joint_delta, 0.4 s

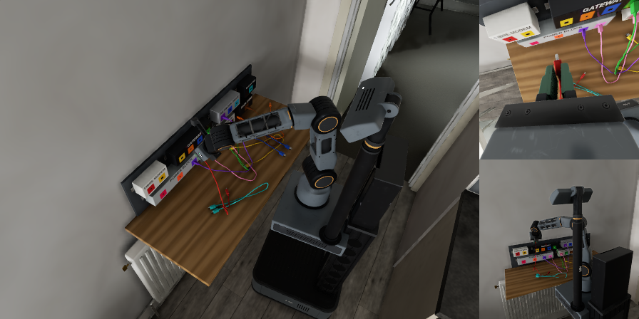R joints -36 2 100 -33 56 61, 485 200 1218, 58 -13 -80, -22 -98 0, 11. Torso joints 528. Base. Camera 35 859 2099, 26 -59 -76, -92 -40 0

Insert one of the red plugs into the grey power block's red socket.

R502639431593492477489 B500500500
